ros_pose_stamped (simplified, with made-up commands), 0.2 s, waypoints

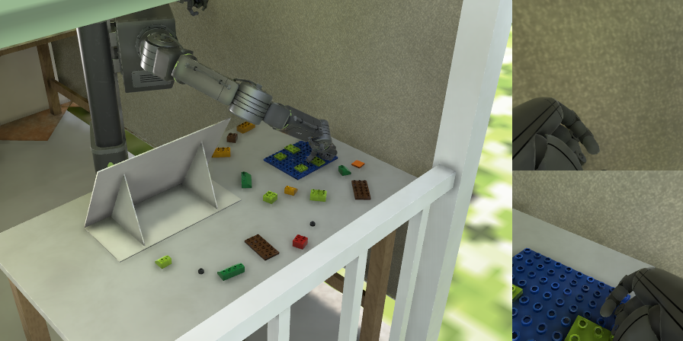R 544 -229 22, -24 32 -91, 87 48 -6, 24, tips 14 14 91, 14 64 91, 6 37 56, -9 35 50, -19 34 46. L 300 558 273, 31 15 -94, -85 -39 -34, 9, tips 14 -24 91, 14 -55 92, 5 -37 62, -8 -34 56, -18 -33 50. Base. Camera -37 -1831 1077, 19 82 -55, 97 -23 0
right_pose: {position: {x: 0.5443, y: -0.2285, z: 0.0218}, orientation: {x: -0.502, y: -0.840, z: -0.080, w: 0.190}}
right_gripper: {position: 0.0237}
right_thumb: {thumb_x: 0.0138, thumb_y: 0.0141, thumb_z: 0.0906}
right_index: {index_x: 0.0139, index_y: 0.0638, index_z: 0.0908}
right_middle: {middle_x: 0.0057, middle_y: 0.0368, middle_z: 0.0560}
right_ring: {ring_x: -0.0088, ring_y: 0.0350, ring_z: 0.0500}
right_little: {little_x: -0.0185, little_y: 0.0336, little_z: 0.0455}
left_pose: {position: {x: 0.3001, y: 0.5584, z: 0.2727}, orientation: {x: -0.830, y: 0.530, z: -0.091, w: 0.148}}
left_gripper: {position: 0.0089}
left_thumb: {thumb_x: 0.0143, thumb_y: -0.0240, thumb_z: 0.0910}
left_index: {index_x: 0.0145, index_y: -0.0546, index_z: 0.0919}
left_middle: {middle_x: 0.0054, middle_y: -0.0365, middle_z: 0.0619}
left_ring: {ring_x: -0.0082, ring_y: -0.0341, ring_z: 0.0556}
left_little: {little_x: -0.0177, little_y: -0.0331, little_z: 0.0503}
base: {forward: 0.0000, left: 0.0000, turn_left: 0.000}

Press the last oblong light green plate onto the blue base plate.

right_pose: {position: {x: 0.5441, y: -0.2284, z: 0.0251}, orientation: {x: -0.498, y: -0.845, z: -0.096, w: 0.169}}
right_gripper: {position: 0.0071}
right_thumb: {thumb_x: 0.0145, thumb_y: 0.0248, thumb_z: 0.0906}
right_index: {index_x: 0.0145, index_y: 0.0555, index_z: 0.0918}
right_middle: {middle_x: 0.0057, middle_y: 0.0366, middle_z: 0.0620}
right_ring: {ring_x: -0.0088, ring_y: 0.0336, ring_z: 0.0557}
right_little: {little_x: -0.0175, little_y: 0.0327, little_z: 0.0499}
left_pose: {position: {x: 0.3006, y: 0.5593, z: 0.2726}, orientation: {x: -0.830, y: 0.530, z: -0.091, w: 0.148}}
left_gripper: {position: 0.0084}
left_thumb: {thumb_x: 0.0144, thumb_y: -0.0241, thumb_z: 0.0910}
left_index: {index_x: 0.0148, index_y: -0.0538, index_z: 0.0916}
left_middle: {middle_x: 0.0054, middle_y: -0.0366, middle_z: 0.0614}
left_ring: {ring_x: -0.0083, ring_y: -0.0342, ring_z: 0.0549}
left_little: {little_x: -0.0175, little_y: -0.0332, little_z: 0.0503}
base: {forward: 0.0000, left: 0.0003, turn_left: 0.001}
